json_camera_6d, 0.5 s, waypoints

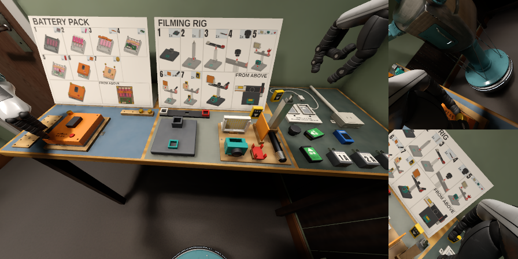R 280 -124 276, 0 66 75, -15 -74 65, 16, tips 15 25 125, 15 69 126, 6 43 74. L -438 11 372, 1 66 75, -87 -37 33, 6, tips 17 -31 125, 16 -61 125, 7 -45 63. Base. Head -9 49. Camera 342, 0 -66 -75
{"right": {"position": [0.280, -0.124, 0.276], "rotation": [-0.988, 0.119, -0.099, -0.154, -0.743, 0.652], "gripper": 0.016, "thumb": [0.015, 0.025, 0.125], "index": [0.015, 0.069, 0.126], "middle": [0.006, 0.043, 0.074]}, "left": {"position": [-0.438, 0.011, 0.372], "rotation": [-0.493, 0.656, -0.571, -0.870, -0.367, 0.329], "gripper": 0.006, "thumb": [0.017, -0.031, 0.125], "index": [0.016, -0.061, 0.125], "middle": [0.007, -0.045, 0.063]}, "base": [0.000, 0.000, 0.000], "head": [-0.156, 0.849]}

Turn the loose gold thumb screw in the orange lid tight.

{"right": {"position": [0.280, -0.124, 0.276], "rotation": [-0.988, 0.119, -0.099, -0.154, -0.743, 0.652], "gripper": 0.017, "thumb": [0.015, 0.024, 0.125], "index": [0.015, 0.069, 0.126], "middle": [0.006, 0.044, 0.074]}, "left": {"position": [-0.439, 0.011, 0.372], "rotation": [0.510, 0.644, -0.570, -0.860, 0.384, -0.336], "gripper": 0.010, "thumb": [0.016, -0.029, 0.125], "index": [0.016, -0.065, 0.126], "middle": [0.007, -0.044, 0.069]}, "base": [0.000, 0.000, 0.000], "head": [-0.157, 0.849]}
